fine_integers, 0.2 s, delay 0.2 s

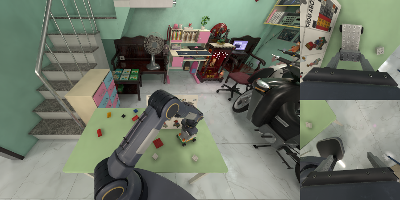R 221 -441 1015, 0 1 -100, -10 -99 -1, 110. L 497 -55 824, 0 0 -100, -70 -71 0, 63. Base. Camera 48 32 1506, 67 30 -68, 40 -91 0
22072,-44117,101503,-31311,1642,-60,11000,49669,-5545,82407,-29076,11866,1,6256,0,0,0

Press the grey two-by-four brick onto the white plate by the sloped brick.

22099,-44129,101492,-31323,1644,-62,11000,50304,-6139,82234,-29088,11842,11,5126,0,-2,-4
